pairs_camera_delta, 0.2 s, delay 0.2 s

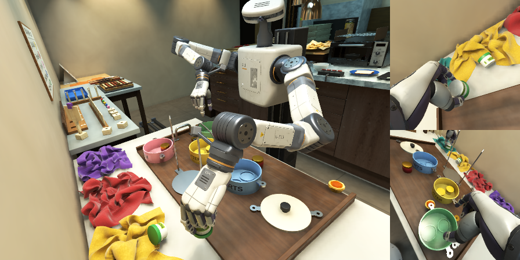R 55 -88 961, 24 91 33, -44 40 -80, 47, tips 15 6 125, 15 91 126, 6 43 74, -10 40 67, -21 39 59. L 14 208 469, 10 90 43, 73 -36 58, 23, tips 15 -20 124, 15 -73 125, 6 -45 64, -10 -41 58, -22 -41 52. Base. Camera 488, -10 -90 -43

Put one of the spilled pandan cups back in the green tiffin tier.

R: position x=-9 y=-4 z=-6 rotation rx=-2.9 ry=+23.6 rz=-11.6 grip=-9 thumb thumb_x=+0 thumb_y=+7 thumb_z=+0 index index_x=+0 index_y=-9 index_z=+0 middle middle_x=+0 middle_y=+0 middle_z=-1 ring ring_x=+0 ring_y=+0 ring_z=-1 little little_x=+0 little_y=+0 little_z=+0 | L: position x=+81 y=-46 z=+24 rotation rx=+9.8 ry=-3.0 rz=+2.4 grip=-15 thumb thumb_x=+0 thumb_y=-7 thumb_z=-1 index index_x=+1 index_y=+7 index_z=-1 middle middle_x=+0 middle_y=+0 middle_z=+0 ring ring_x=+0 ring_y=+0 ring_z=+0 little little_x=+1 little_y=+1 little_z=+1 | base forward=+0 left=+0 turn_left=+0.0
